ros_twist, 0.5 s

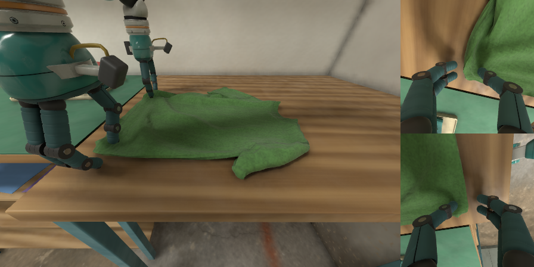R 350 160 27, 3 4 -100, -99 16 -2, 35, tips 0 -27 146, 12 26 147, -12 26 147. L 634 164 29, 3 1 -100, -98 -22 -3, 37, tips 0 28 146, 12 -26 146, -12 -26 147. Base. Head 0 36. Camera 189 0 168, 81 0 -58, 0 -100 0

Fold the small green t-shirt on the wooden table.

right_twist: {linear: {x: -0.015, y: 0.004, z: 0.005}, angular: {x: 0.00, y: 0.00, z: 0.00}}
right_gripper: {position: 0.037}
right_thumb: {thumb_x: 0.000, thumb_y: 0.000, thumb_z: 0.000}
right_index: {index_x: 0.000, index_y: 0.000, index_z: 0.000}
right_middle: {middle_x: 0.000, middle_y: 0.000, middle_z: 0.000}
left_twist: {linear: {x: 0.014, y: 0.004, z: 0.006}, angular: {x: 0.00, y: 0.00, z: 0.00}}
left_gripper: {position: 0.036}
left_thumb: {thumb_x: 0.000, thumb_y: 0.000, thumb_z: 0.000}
left_index: {index_x: 0.000, index_y: 0.000, index_z: 0.000}
left_middle: {middle_x: 0.000, middle_y: 0.003, middle_z: -0.001}
cmd_vel: {linear: {x: 0.000, y: 0.000}, angular: {z: 0.000}}
head: {pan: 0.00, tilt: 0.00}
